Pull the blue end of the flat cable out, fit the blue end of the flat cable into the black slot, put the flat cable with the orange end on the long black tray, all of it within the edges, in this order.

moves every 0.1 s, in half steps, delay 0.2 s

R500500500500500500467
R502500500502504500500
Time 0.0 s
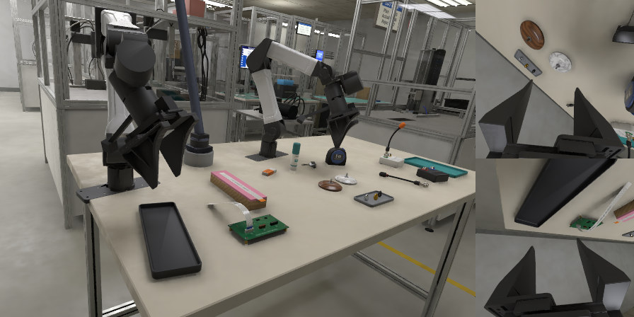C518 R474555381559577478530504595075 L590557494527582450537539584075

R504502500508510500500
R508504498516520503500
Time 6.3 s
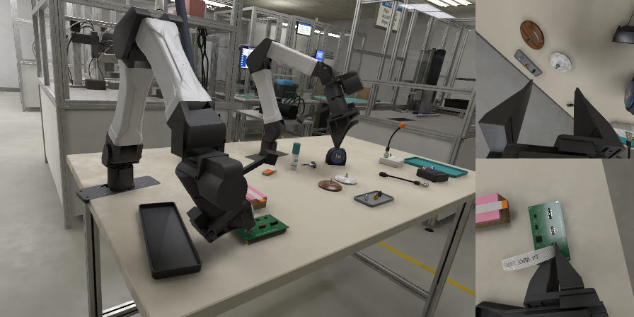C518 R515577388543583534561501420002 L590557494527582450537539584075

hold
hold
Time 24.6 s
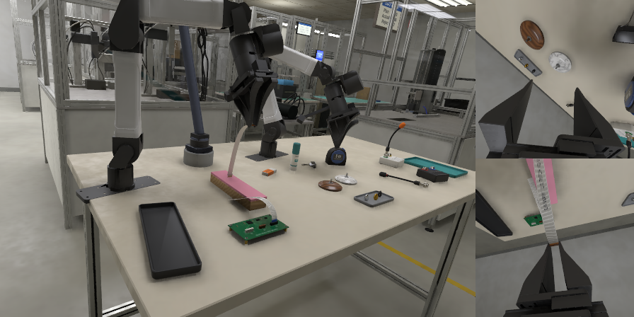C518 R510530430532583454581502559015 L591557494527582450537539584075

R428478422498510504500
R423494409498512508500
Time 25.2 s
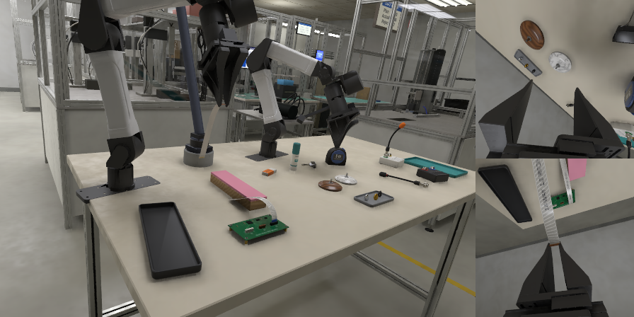C518 R490522409524583450587505550015 L590557494527582450537539584075

R431506412500508500500
R444516428500506500500
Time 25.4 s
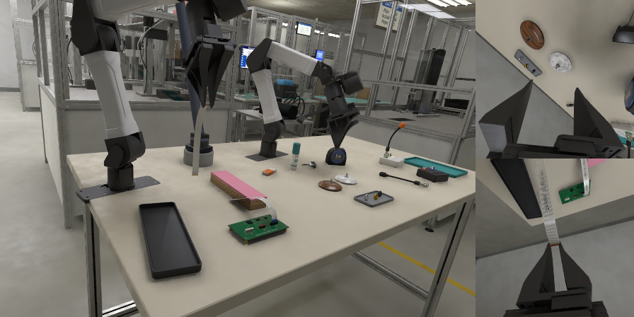C518 R483523399522583448589505546015 L591557494527582450537539584075

R460528449
R473532465
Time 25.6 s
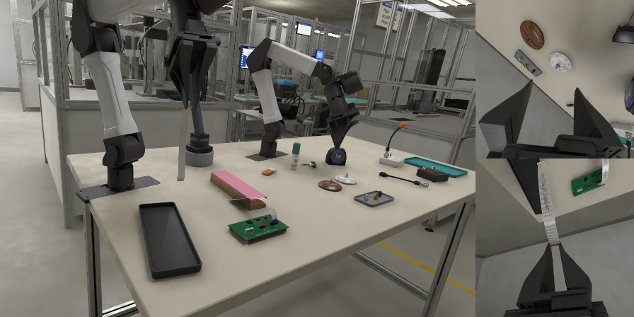C518 R476523391520583448590505543015 L590557494527582450537539584075

R483532475
R490524486
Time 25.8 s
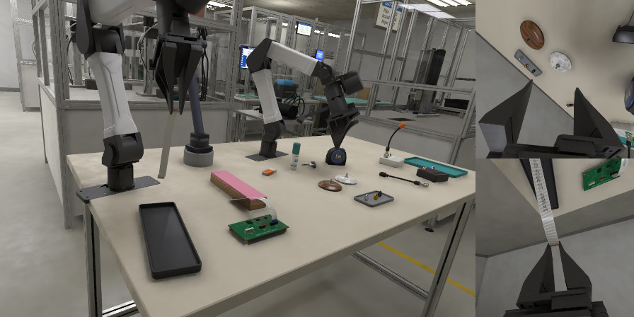C518 R472526386519583448590506542015 L590557494527582450537539584075

R494518492
hold
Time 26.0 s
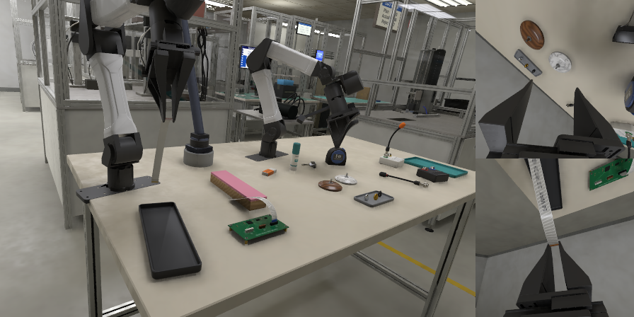C518 R471529384519583448590506542015 L591557494527582450537539584075

hold
hold
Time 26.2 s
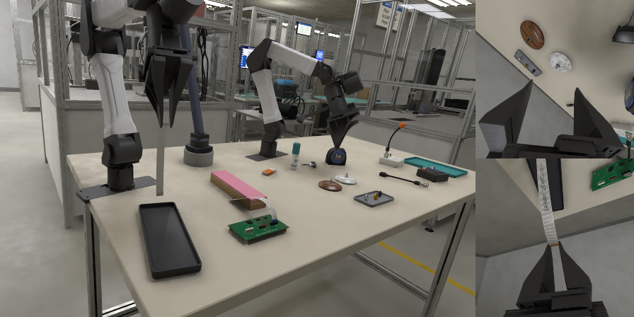C518 R470531384519583448590506543015 L591557494527582450537539584075

hold
hold
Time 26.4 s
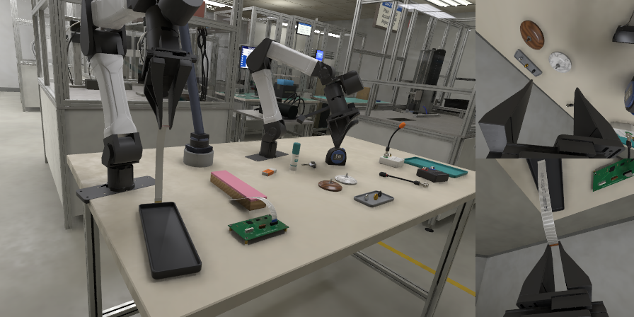C518 R470531384519583448590506542015 L591557494527582450537539584075

hold
hold
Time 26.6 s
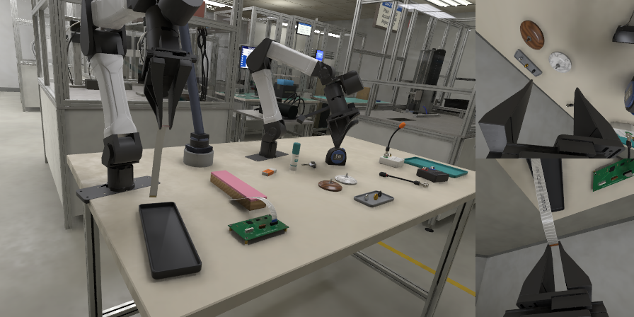C518 R470531384519583448590506542015 L591557494527582450537539584075

hold
hold
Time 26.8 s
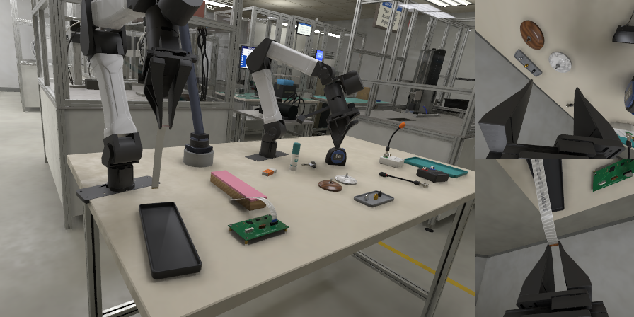C518 R470531384519583448590506542015 L591557494527582450537539584075

hold
hold
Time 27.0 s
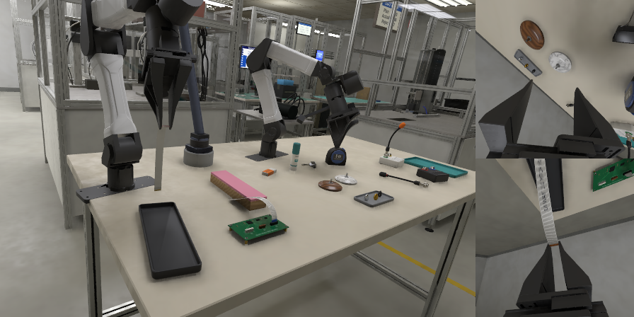C518 R470531384519583448590506542015 L591557494527582450537539584075

hold
hold
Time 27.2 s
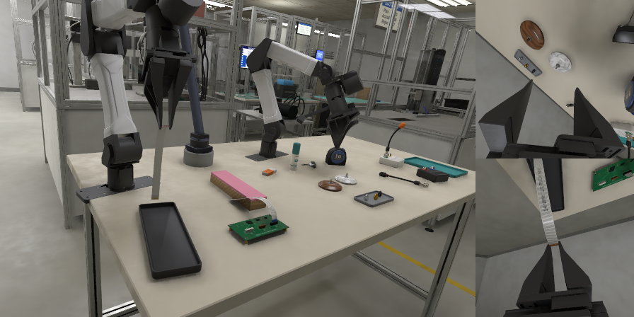C518 R470531384519583448590506542015 L591557494527582450537539584075

hold
hold
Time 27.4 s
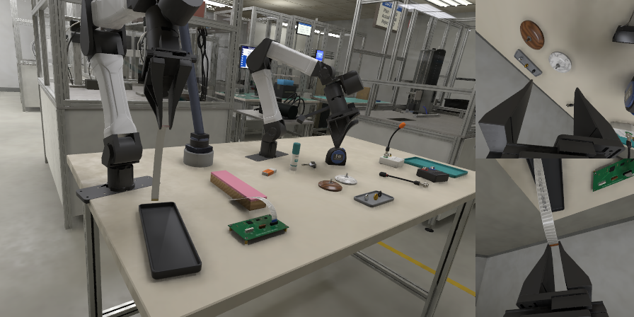C518 R470531384519583448590506542015 L591557494527582450537539584075

hold
hold
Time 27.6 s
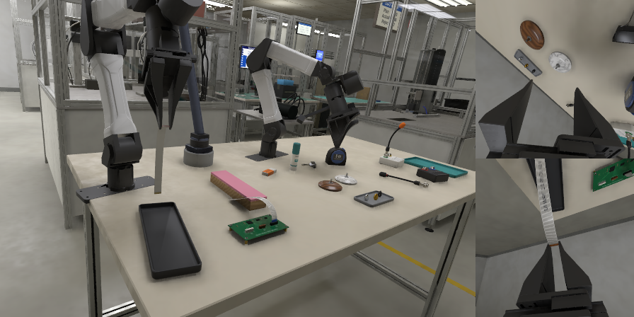C518 R470531384519583448590506542015 L591557494527582450537539584075

hold
hold
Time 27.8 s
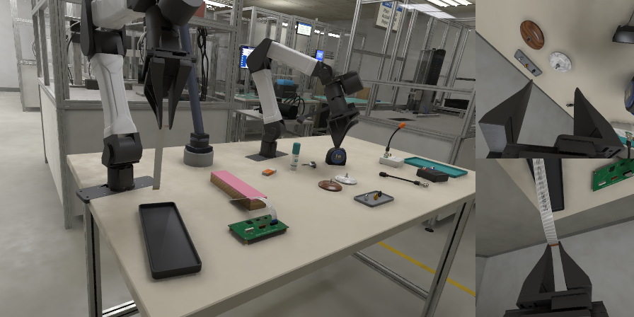C518 R470531384519583448590506542015 L591557494527582450537539584075

hold
hold
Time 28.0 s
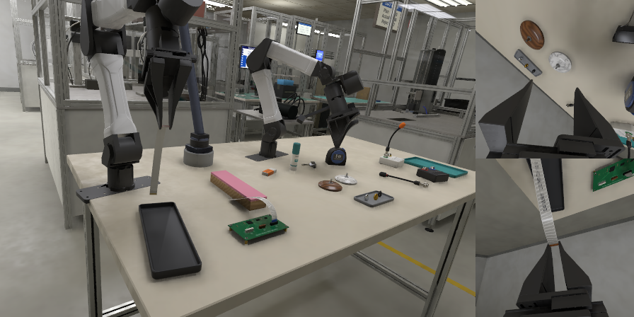C518 R470531384519583448590506542015 L591557494527582450537539584075

hold
hold
